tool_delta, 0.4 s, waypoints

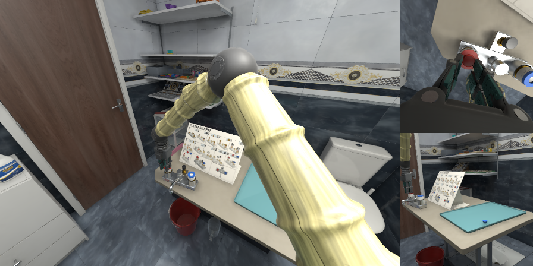R -206 583 591, -1 100 1, 93 2 -36, 25. Base. Camera 703, 0 51 86, 100 0 0

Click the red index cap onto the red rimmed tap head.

R500501500499500499517 B500500500
